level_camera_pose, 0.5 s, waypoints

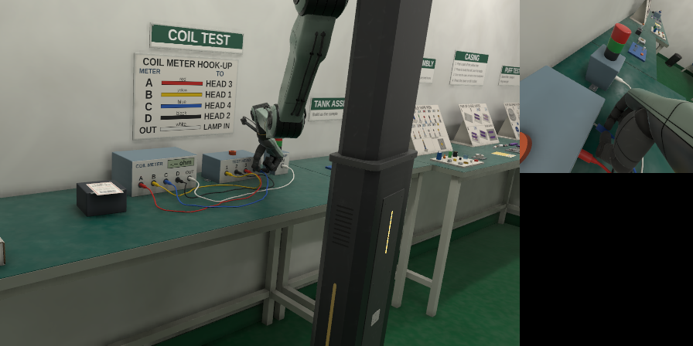R 41 476 1862, -28 96 -7, 74 26 62, 0, tips 24 42 128, 25 66 130, 8 54 76, -13 52 68. Base. Camera 510, 2 25 97, 100 -8 0
R510619716472596493574526562000t500500500i500500500m500500500r500500500 B500500500

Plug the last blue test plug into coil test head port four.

R508619718472596494574526562000t503517491i503485490m500499501
